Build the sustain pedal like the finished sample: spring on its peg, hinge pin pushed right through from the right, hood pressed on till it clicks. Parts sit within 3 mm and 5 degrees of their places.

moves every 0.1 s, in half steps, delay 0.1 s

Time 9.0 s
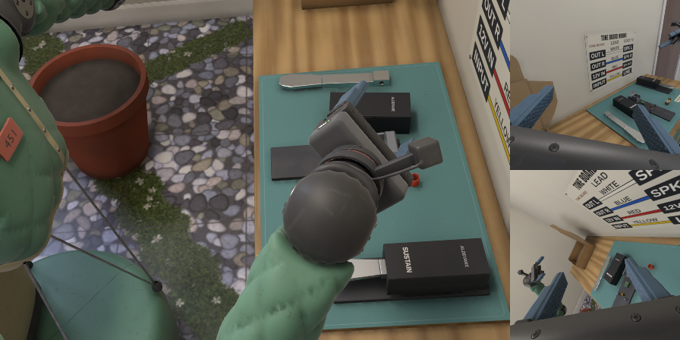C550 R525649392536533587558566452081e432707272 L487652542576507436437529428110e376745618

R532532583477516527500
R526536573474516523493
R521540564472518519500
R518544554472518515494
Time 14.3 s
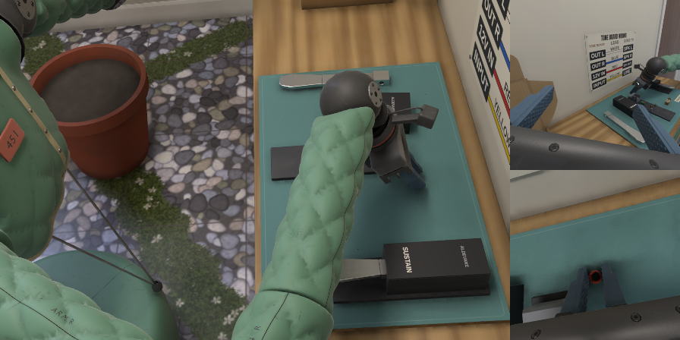C550 R545720423551586500501500400016e471676305 L487652542576507436437529428110e376745618

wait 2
R498482498
R498456498
R488432503
R473422509e505462507
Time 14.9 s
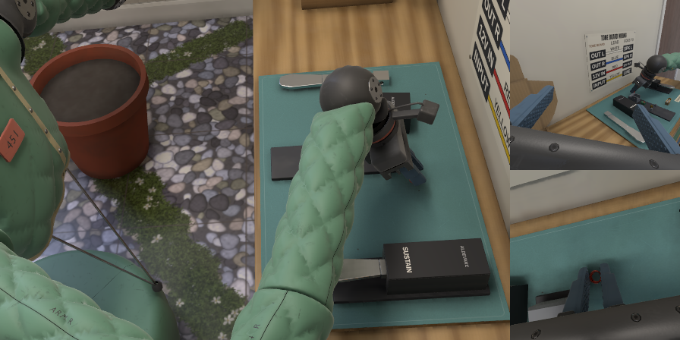C550 R545715422551586501501500400016e471674305 L487652542576507436437529428110e376745618

R448434520
R421464531
R406492537
R402498539e515496524
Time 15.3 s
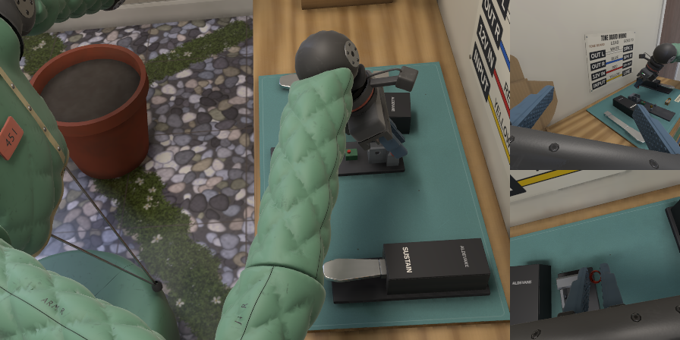C550 R534704427551586501501500400016e472668306 L487652542576507436437529428110e376745617

R402502539e517496528
R404510539e520504532
R427526528e517516526
R463548512e510528513
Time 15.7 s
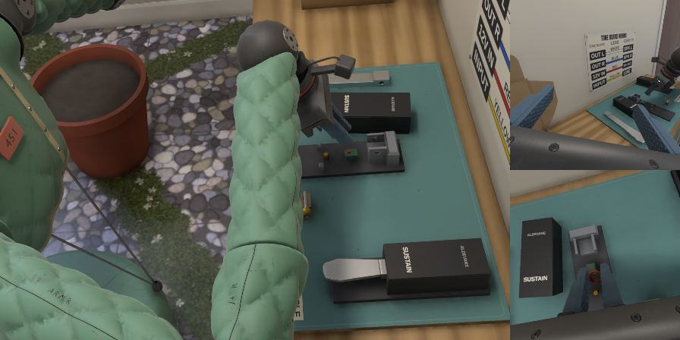C550 R514704436552586500501500400016e475667310 L487652542576507436437529428110e376744618

R490546501
R500524496
R498502498
hold
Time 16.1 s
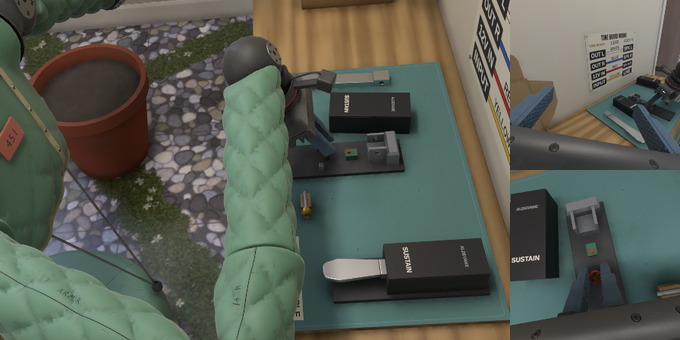C550 R510713437551586500501500400016e476671312 L487652542576507436437529428110e376744618

hold
R500508498
R498518498
R498522498
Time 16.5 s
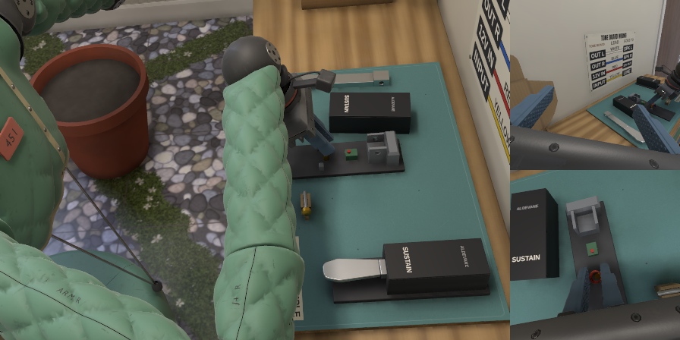C550 R510714438551586500501500400016e476672312 L487652542576507436437529428110e376744618

R498520500
R498512500
hold
hold
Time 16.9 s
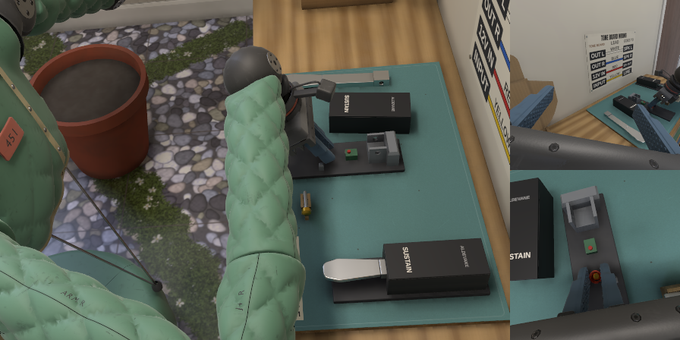C550 R510718438551586500501500400016e476674312 L487652542576507436437529428110e376744618

R498500498500500500510
R498500498500500500508
hold
hold
R500482498
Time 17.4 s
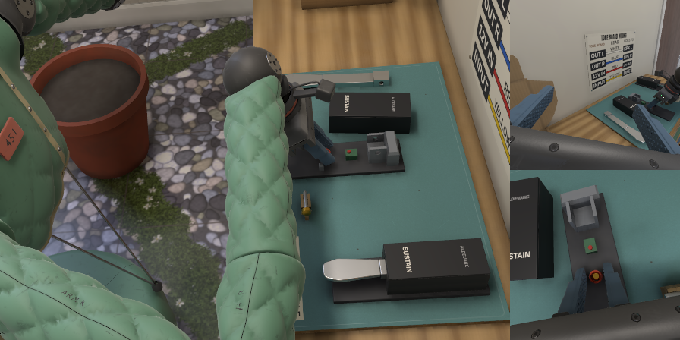C550 R510718438551586500501500400024e476674312 L487652542576507436437529428110e376745618

R498454498
R500440514500500500503
R505446544e528470553
R513462575500502500509e541476580 Le502500500
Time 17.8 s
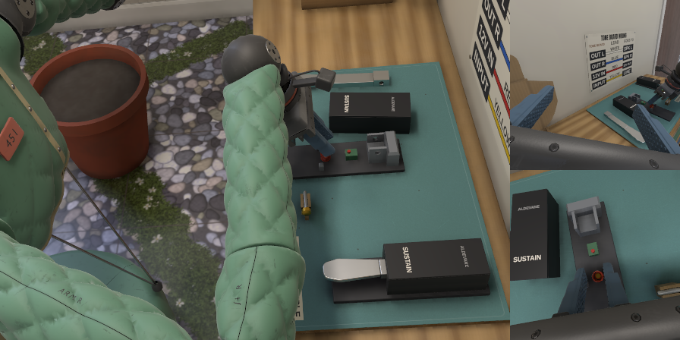C550 R510711439551586500501500400024e477670313 L487652542576507436437529428110e376744618

R515480597500504500500e550488601
R516496605500504500506e549502611
R516494607500504500500e543496616
R514498605502504498505e537500613
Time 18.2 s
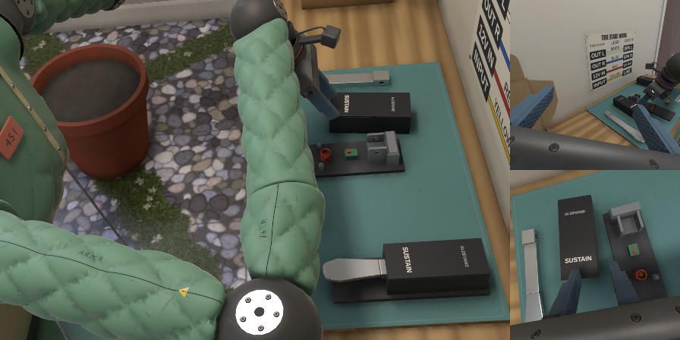C550 R514706461551586499499499400039e488666339 L487652542576507436437529428110e376744618

R514496607502504498500e532500617
R513498595502504500503
R508508574500502500500
R505506548
